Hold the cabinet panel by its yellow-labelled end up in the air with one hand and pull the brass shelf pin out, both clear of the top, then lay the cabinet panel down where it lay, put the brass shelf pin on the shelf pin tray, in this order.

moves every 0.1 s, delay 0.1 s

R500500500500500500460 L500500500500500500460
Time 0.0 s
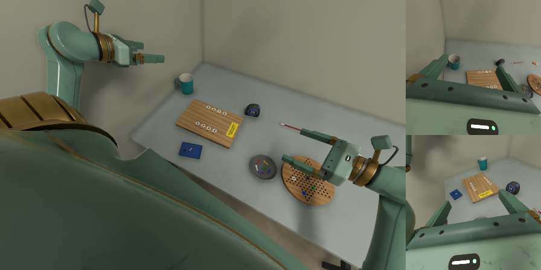C558 R568592305432531567570499572110e584605206 L459562377565541564571499429110e400590294

R499502502499500499460 L501503497502500499460
R497506506498501499460 L502509493505499497460
R494513514496503497460 L504520487509498494460
R491521522493505495460 L506532482512498493460
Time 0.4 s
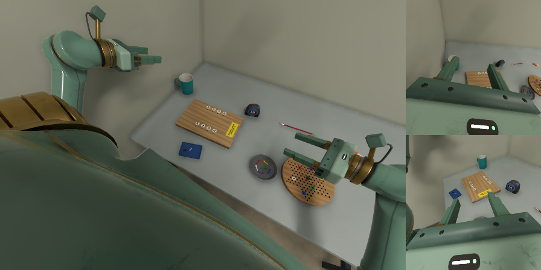C558 R568594307433533567571499571050e584605207 L459565375565536567571501430052e402593290

R489527527491506493485 L507542483511499494463
R488531530490507493500 L508549488507499497500
R488532532490508492500e488501525 L508554494502500500500e525510465
R487532533490508492500e488499527 L507557499497501504500e515505481
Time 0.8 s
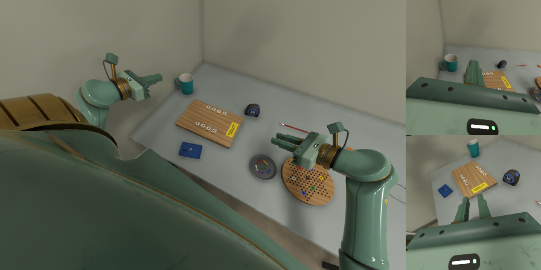C558 R563606319443548567576502564020e581605215 L462583369566522572573505432000e417605268

R487532533489508492500e498493527 L506558505493502507500e504501497
R488532532489508491500e507488527 L506558509489503509500e497499509
R488532531490507491500e509485529 L506556511487503511500e493499519
R488531531490507492500e507483532 L505554512486503512500e491498526
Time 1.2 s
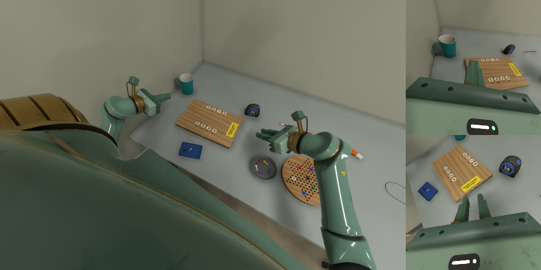C558 R558619333456564563583502556020e580603226 L465608372565536567570504429000e420606265

R490528527491507493500e504482532 L503549513485503512500e491497529
R492523523493506494500e499484528 L502544513486503511500e493496531
R494517516495504495500e497488522 L501534510489503509500e496497526
R496510510496503497500e498492515 L500522506493502507500
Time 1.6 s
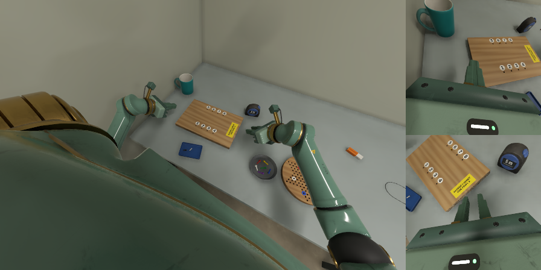C558 R554631344467575558588500548020e581596239 L466628378560558555567501425000e417605276

R499505505e499495508 L500510502496501504500
Re500498503 L500503500
R500500500
hold
hold
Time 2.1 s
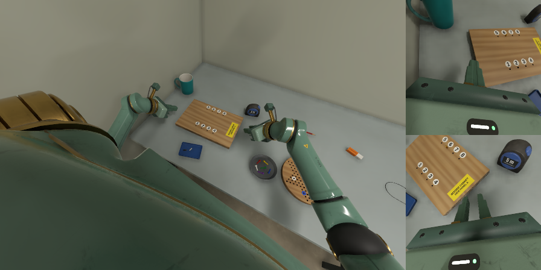C558 R553633346470577557589500547020e581593243 L466633379558564551566500425000e417605281

hold
hold
L501499500
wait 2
R499501500 L500500500
R498506501e500498502 L501505502
R496513502e501496504 L503510504
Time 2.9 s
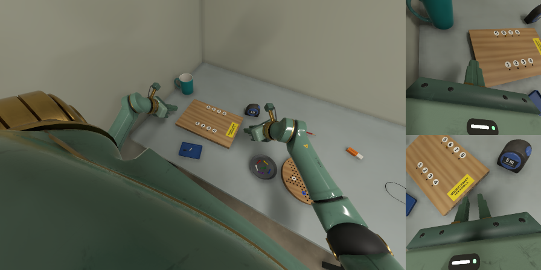C558 R553633346470577557589500546020e581593243 L467632379558564551566501425000e417605281

R495521504e500496506 L505518506
R494526504e494499506 L506523507
R494524503e491502505 L505524504
R495518502e490502503 L503520500
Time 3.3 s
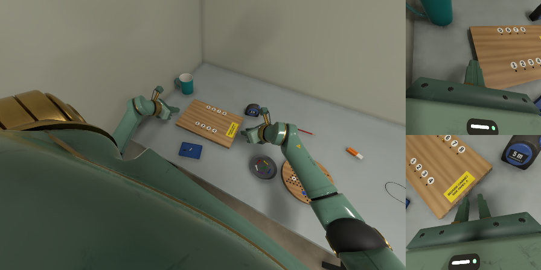C558 R551641347470577557589500546020e580592246 L468640382558564551566500425000e420606283

R493511502 L504511498
R491505504 L506503497
R490501505 L504500497
R492500504
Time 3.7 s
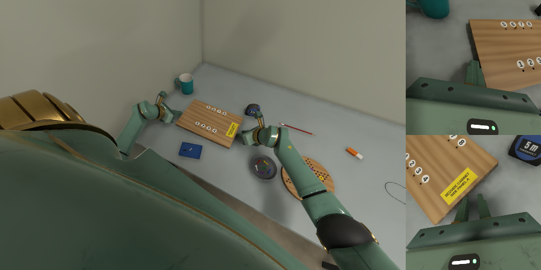C558 R548647349470577557589501546020e576593248 L470645382558564551566500425000e423607283

R492497503501502506500
R493493501502505512500
R494489501503506516500
R494487500504506518500
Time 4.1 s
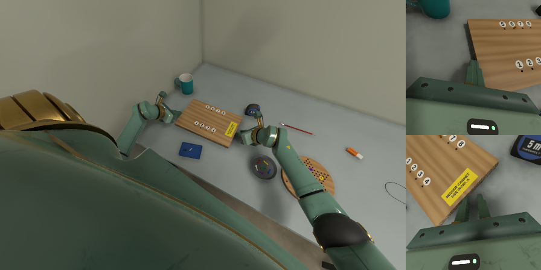C558 R547646350467574558590507543019e575594247 L470645381557564552566501425000e423607282

R493487501504507519500 L504500498499501499500
R493488501504507519500
R493487501504507519500
R493487501503506519500
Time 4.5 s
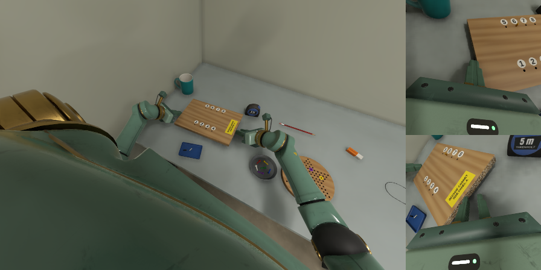C558 R546642350456561566590527535019e574597242 L470645382557564552567501425000e423607283

R492486501501504519500
R492485502500502519500
R492485502498499519500
R492485503496497519500
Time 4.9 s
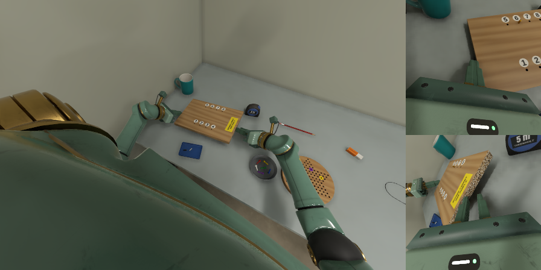C558 R545638350447547570582549529019e572599240 L470645382557564552567501425000e423607283

R491484503495497519500
R491484503495498519500
R491485502495500519500
R491485503494501519500
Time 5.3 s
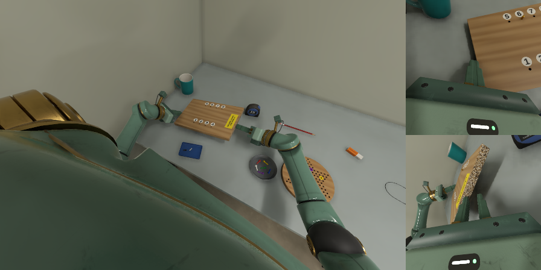C558 R543632350433536565565570528019e572597244 L470645382557564552567501425000e423607283

R491486502494503519500
R491486502494504519500
R490486502494504518500
R490486502494503518500
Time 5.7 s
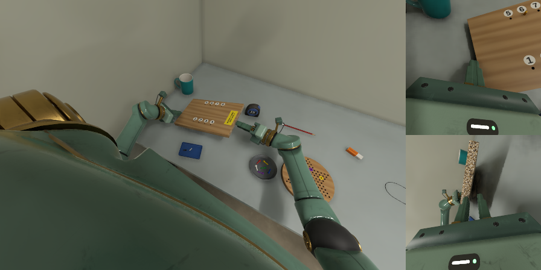C558 R541627350428523566545587519020e570597245 L470645382557564552567501425000e423607283

R491487501493503518500
R492489500493503518500
R494490500494504518500
R495494499495504518500
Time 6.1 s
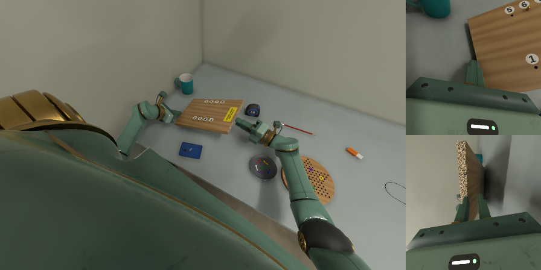C558 R539623351427510568522597509020e567598244 L470645382557564552567501425000e423607283

R496496499497503517500
R497497499498503515500
R501497499498502509500e491503498
R503495498
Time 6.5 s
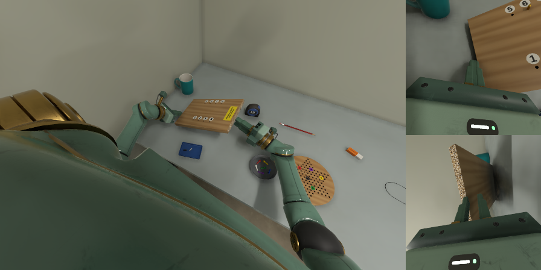C558 R538622350430497571498600503020e563600244 L470645382557564551566501425000e423607283

hold
R501497499
hold
hold
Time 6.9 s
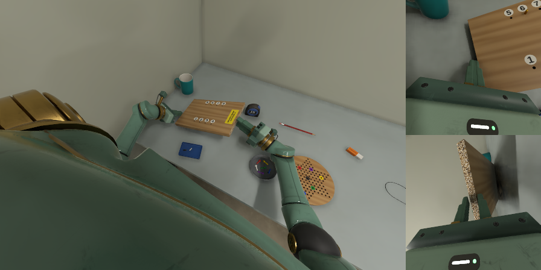C558 R539621349430496572496600502021e562600243 L471645381558564551566500425000e423607283

R495501502498500496519
R490502505496500491500
R485504507494500488500
R482505509493500486500
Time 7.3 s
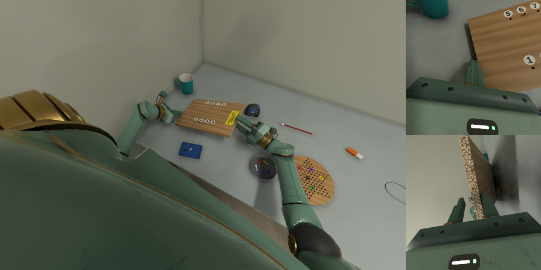C558 R537621350430502572502600499040e562601242 L470645381558564551566500425000e423607283

R481505510492500485500
R481503510493500485500
R485502508494500487500
R489502506495500491500
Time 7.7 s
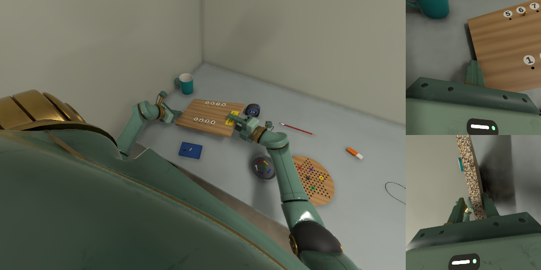C558 R530624354433525570523596488040e563599244 L470645381558564551566500425000e423607283

R494501503498500495500
hold
R499499500
hold
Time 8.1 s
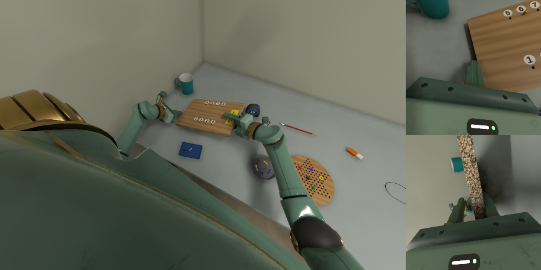C558 R528625356436534569532593483040e563598246 L470645381558564551566500425000e423607283

R499499500500500500460 L500500499500500500524
L495497502
L491493504
L492486504
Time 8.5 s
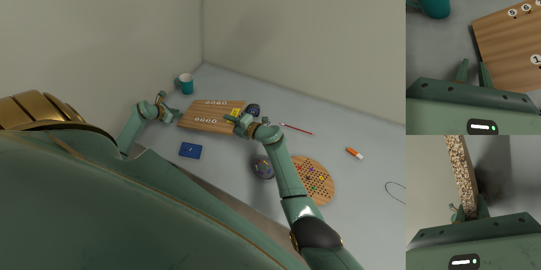C558 R527625356436534569532593483018e563598246 L469644382558564551566500425024e422607283

R501498499 L497479501
R501497499500500501500 L501465500
R502497499501500503500 L504452499500501500500
R502495498503500505500 L508446497500504500500e485490515
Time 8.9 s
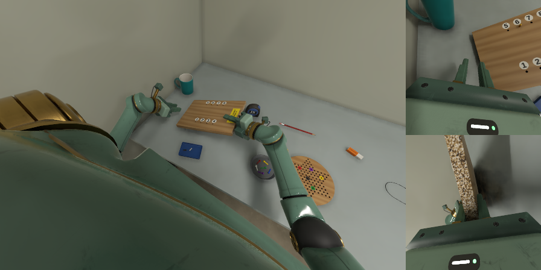C558 R527625355436534569532593483018e563598246 L468633383558564551566500425024e419605284

R502492497504500507500 L513448496500507501500e486488521
R502490496505500509500 L519456496500512501500e487485527
R503489495505500509500 L523467495499516501500e489483531
R503490492505500507500 L525477494499519501500e493484531
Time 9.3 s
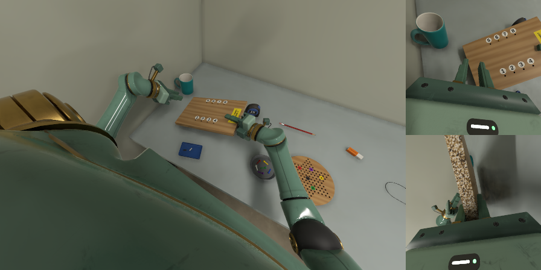C558 R529623354433526570524596487018e563599245 L475613381563565543556501417024e412600292

R502490488504499505500 L525483493500520502500e497485530
R502488485503498504500 L525488493500520502500
R501488485502498504500 L525490494500520501500
R501490486502499503500 L524493494500520501500
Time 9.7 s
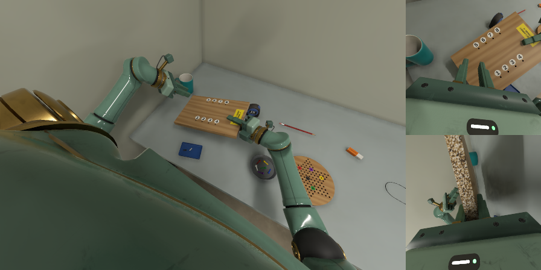C558 R530619350431521569520597490018e564601240 L485607378570567524530502405024e411593305

R500491487502499502500 L524495493500520501500
R500492488502498502500 L524498493500520502500
R500492489 L524500493499520502500
R501493492502499502500 L523502493499520502500
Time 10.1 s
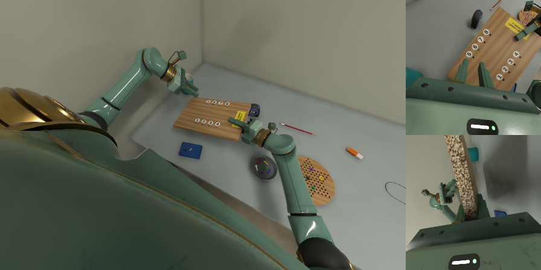C558 R530617345429521568520597491018e567603236 L496606376572569503502502400024e414588317

R500495494 L523503493500519501500
R499495496 L522505493500519501500e524493520
R500496496 L521505493500519502500e526493520
R500496498502500503500 L519504494500516502500
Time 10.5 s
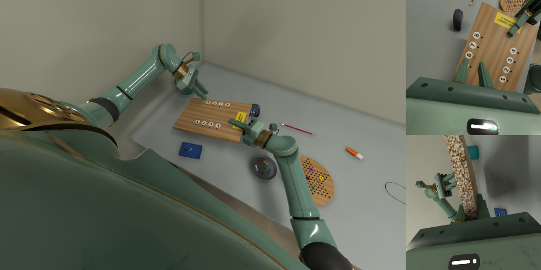C558 R530616343429522567521597491018e568604233 L505609373568571482474500404024e422583327

L514503496500512501500
R499496499502500503500 L507501497500507500500
hold
R500497499502500503500 L500499499
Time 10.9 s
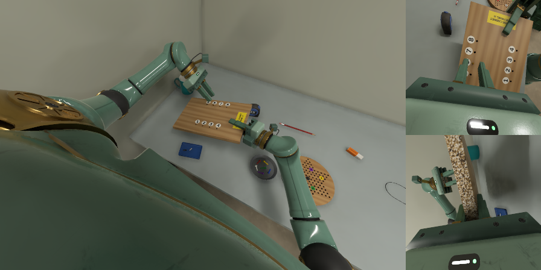C558 R530616342429521567520598491018e568604233 L510610372563572471459500409024e429581332

R500497499
hold
hold
hold
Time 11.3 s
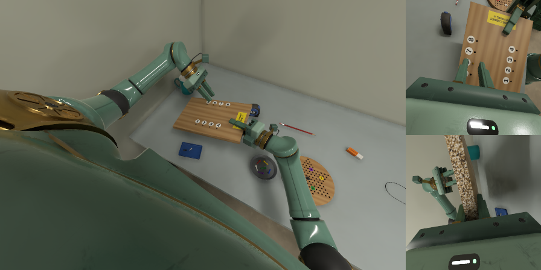C558 R530616342429520568520598491018e568604233 L510610372563572472459500409024e430581333

hold
R499496498
L499499498
R499496498
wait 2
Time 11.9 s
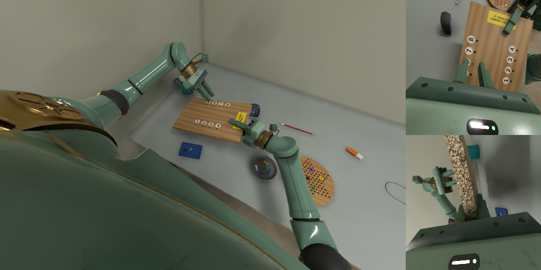C558 R530616342429520567520598491018e568604233 L510610372564572472459500409024e429581332

hold
L502502498501499501500
L504506496
L507510495501498501500
L507512495501497501500
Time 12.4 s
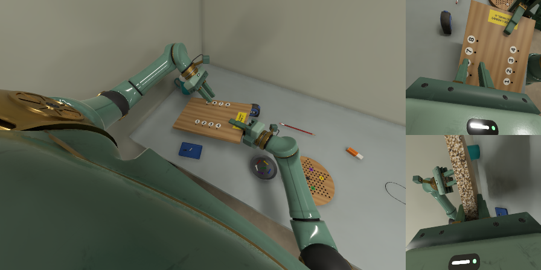C558 R530615342429520567520598491018e568604233 L511611371563573473460500408024e430582332

L505512495
L503509497
L502507498
L501506499
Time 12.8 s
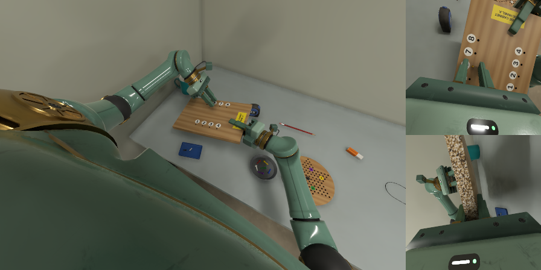C558 R530615342429520567520598491018e568604233 L513616370563573475463500407024e430584330

hold
hold
hold
L500500499501500501476
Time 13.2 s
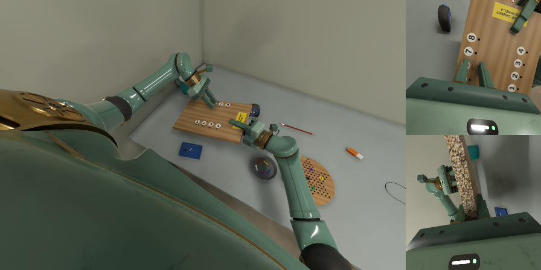C558 R530616342429521567520597491018e568604233 L513618370563573475463500407024e431585330

hold
L500500499500500500500
hold
hold
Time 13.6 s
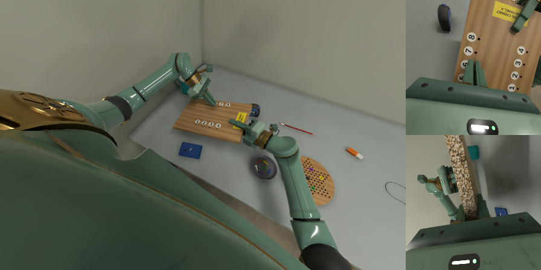C558 R530616342429521568520597491018e568604233 L513618370563574475463501407003e431585330

hold
L500499499
L500497499501500500500
L499495500502500501500
L499493500502499502500
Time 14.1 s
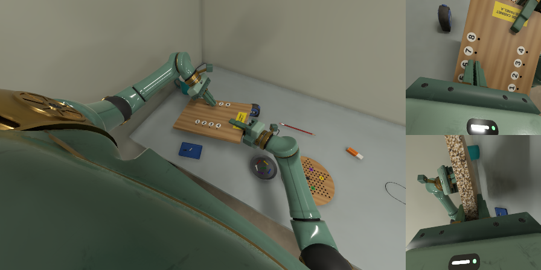C558 R530615342429520568520598491018e568604233 L513617370563574476463501407003e431584330

L499492500503499501500
L499491500503500501500
L498490500503500501500
L498489500503499502500
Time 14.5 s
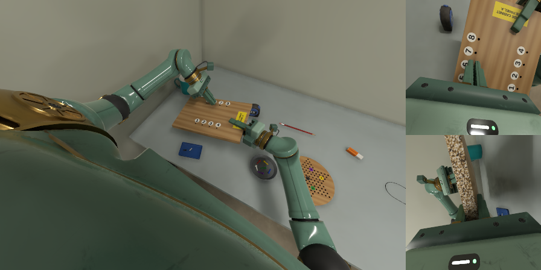C558 R530615342429518568518598494018e567605233 L513615370561576479463504407003e429583330

L498489500
R500495499502499502500 L499494499501500501500
hold
L500499499
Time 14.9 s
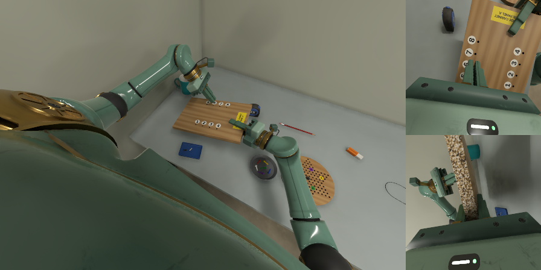C558 R530615342429520567519598492018e568604233 L512612370560578481464505407003e428582331

hold
L500498499
L498492500
R499497500 L498484497500500499500e499498501
R498497504501501502500 L506479483497501496500
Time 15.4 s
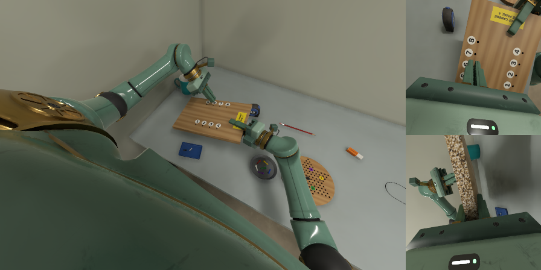C558 R530615342429520567520598492018e568604233 L512610370560578481464505407003e428581331

R496496510501502501500 L514480467494502494500
R494497521500502499500 L518483461493503493500
R492498528500503499500 L517487464494503493500
R493505526500503499500 L513492473495503494500
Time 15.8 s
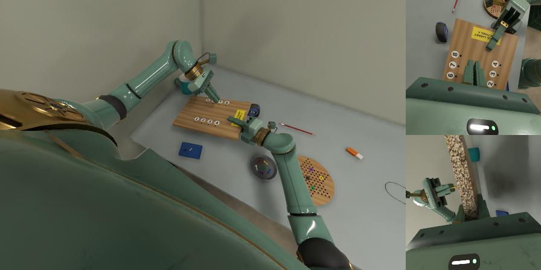C558 R529616347431523568522597490018e566603237 L517603359564572475462502408003e428584330

R494513518500502500500 L508495483497502496500e505510494
R497516508 L504497491e504506496
R499515501
R500512498
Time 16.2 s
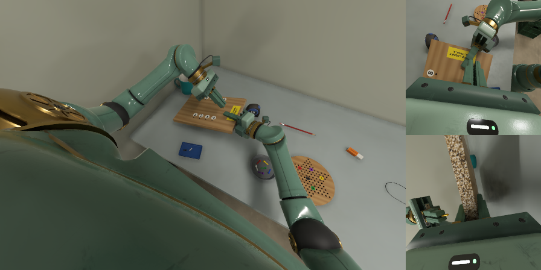C558 R526621356434526570524596487018e562599245 L521600351568567470459500409003e429587327

R500509498
R500506499
R499505499
hold
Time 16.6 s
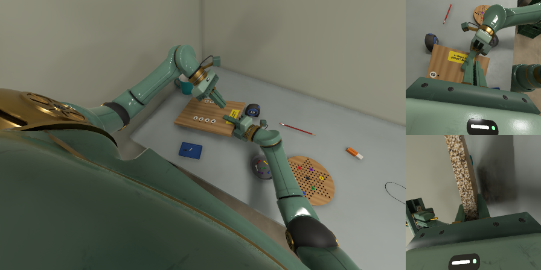C558 R527627356434526570524596487018e561598246 L521600351568567470459500409003e429587327

hold
hold
hold
R500498499500500500540
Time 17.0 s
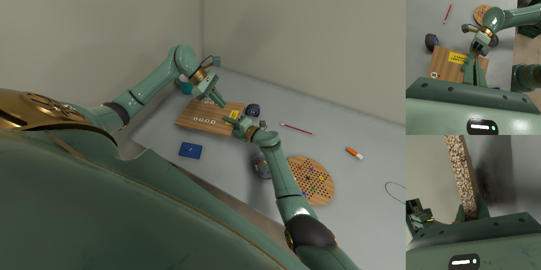C558 R526628356434526570524596487018e560598246 L521600351568567470459500409003e429587327

R500498499500500500540
R500499498501500501540
R500499498501500501540
R500499499500500500536
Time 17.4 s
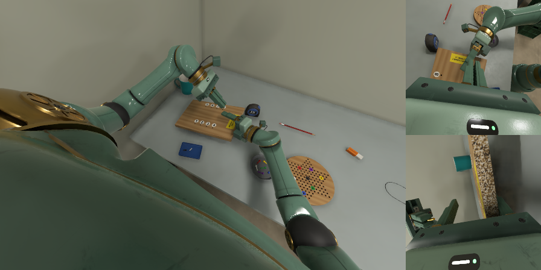C558 R526628356434526570524596487089e561598246 L521600351568567470459500409003e429587327

hold
R500500499
R500504500497500495500
R500508500495500490500 L499500499
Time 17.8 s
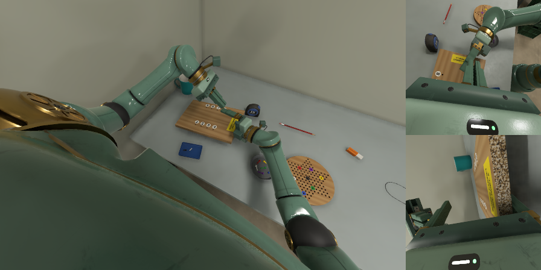C558 R526628356434527570525596487110e560598246 L521600351568567470459500409003e429587327

R502511499493500485500 L496502496499498500500
R503512497491500484500e507497503 L492505493499495499500
R509510495491500484500 L485510486500491498500
R513508493492500485500 L478515480500487498500
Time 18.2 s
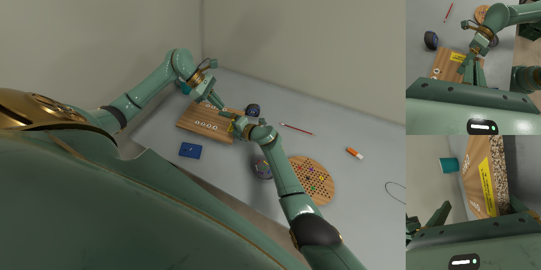C558 R527633355441546566543587477110e563597247 L518602349570566473464500407003e427589324

R516507491493500487500 L473518475500484498500
R516503491494500489500 L471521473500483498500e467517441
R516494492496500492500 L470524472500483498500e472515432
R515483491498500495500 L469527473500483498500e476511426
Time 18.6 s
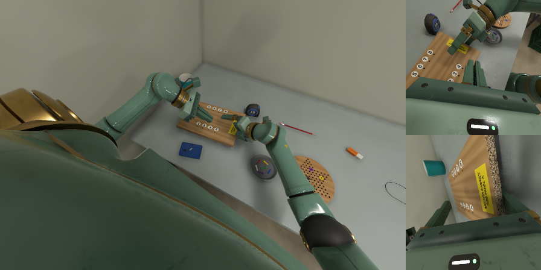C558 R533635352450561561557576470110e568596247 L507610339576564490486501401003e413595305

R515471491499500498500 L469529473500483498500e482505423
R515462491499501499500 L470532474499483499500e489500422
R520458488499503500500 L473533476499484499500e496496426
R524461485499504500500 L475532477500486499500e502492432
